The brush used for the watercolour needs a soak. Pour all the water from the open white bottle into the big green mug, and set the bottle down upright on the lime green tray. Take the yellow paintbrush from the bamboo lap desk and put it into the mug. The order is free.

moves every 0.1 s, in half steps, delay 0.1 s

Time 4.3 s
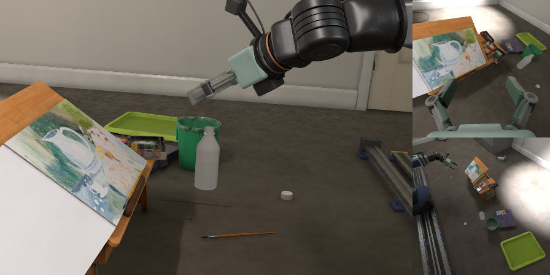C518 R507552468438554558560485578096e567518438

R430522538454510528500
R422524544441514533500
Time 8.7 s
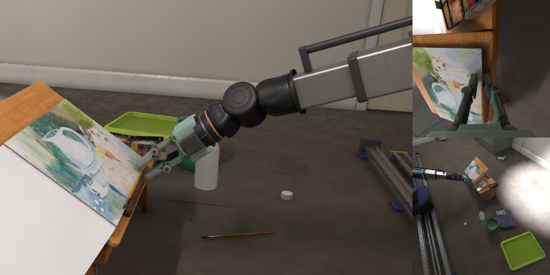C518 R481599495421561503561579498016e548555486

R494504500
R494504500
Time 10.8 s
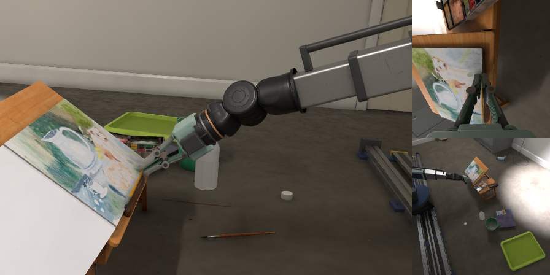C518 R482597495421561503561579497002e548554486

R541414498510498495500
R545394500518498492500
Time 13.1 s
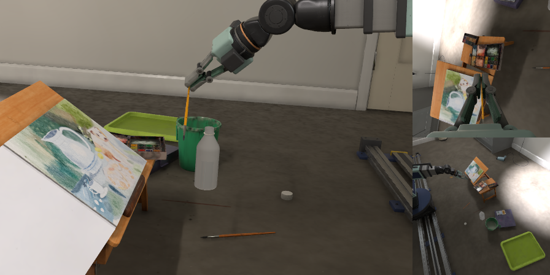C518 R501560529431568527573564525002e564519506

B505435478
B506433478
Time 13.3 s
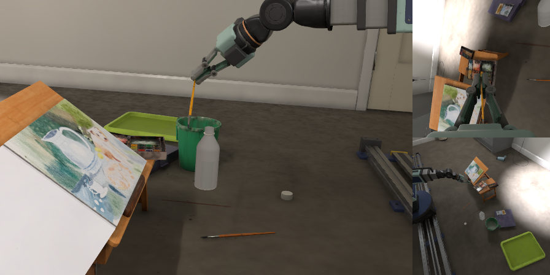C518 R504560548432567529573564523002e566519523

B507433478
B508434478
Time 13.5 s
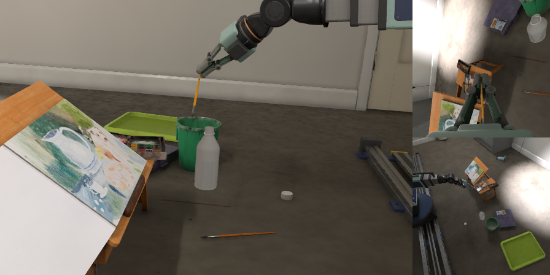C518 R507560574434568532574564519002e569519551

B509436478
B509440480
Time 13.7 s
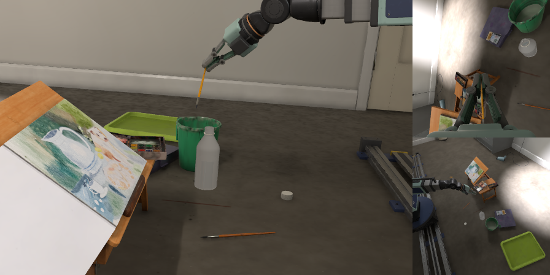C518 R510560590434568534575564518002e570519561

B509445482
B510450483
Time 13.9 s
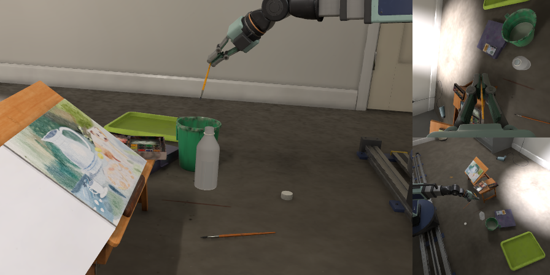C518 R513560609436568536575564515002e572519578

B509457485
B507465488
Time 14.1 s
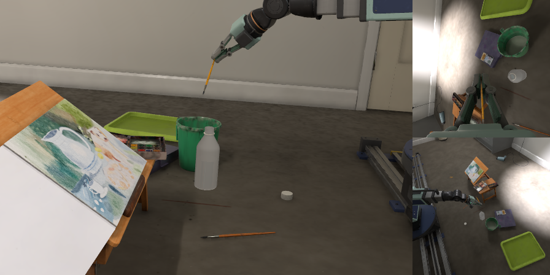C518 R516560628437568538576564513002e575519598

R500500500 B506474491
B505482494
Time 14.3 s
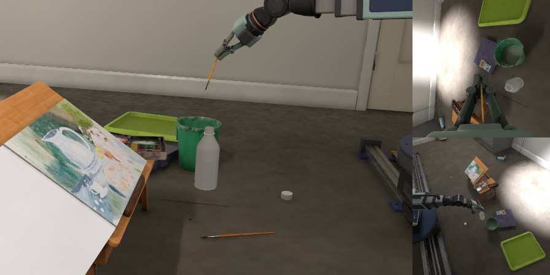C518 R518560636437568539576564512002e575519603

B502491497
hold
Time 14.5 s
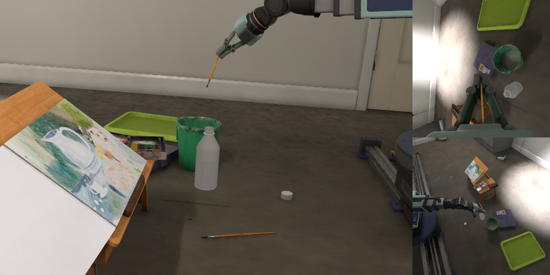C518 R519561643438568539576564511002e576519608

hold
hold
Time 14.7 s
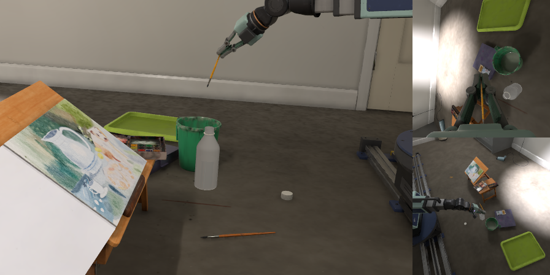C518 R519560643438567540576564511002e576519609

hold
R499500502
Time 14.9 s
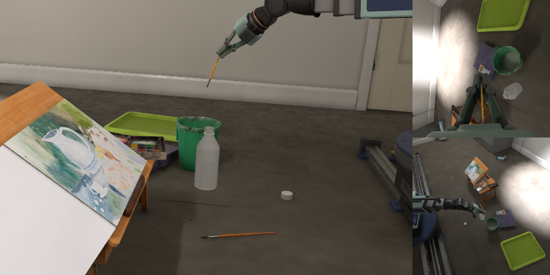C518 R519560643438567540576564511002e576519609

R491498514505500498500
R480498531514500492500
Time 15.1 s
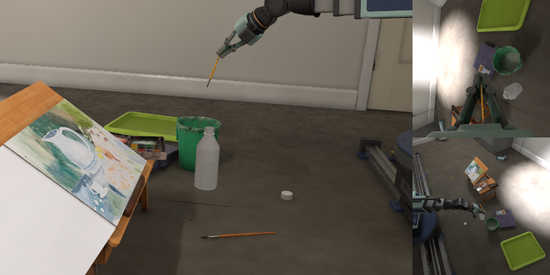C518 R519560643438567540576564511002e576519609

R464498557528502483500
R452498578542502473500
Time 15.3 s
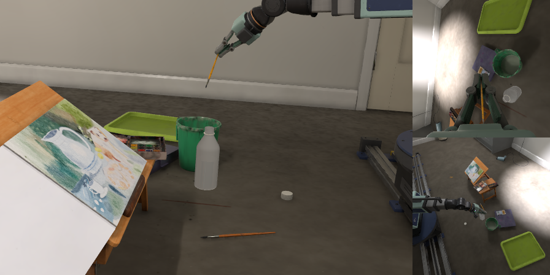C518 R516560648441567544579560515002e572519611

R442500594555504461500
R437506600562506453500
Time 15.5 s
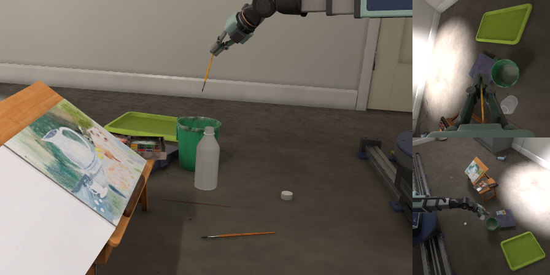C518 R512560655448566554584549522002e563520613

R440524599564508447500
R446550589561508444500
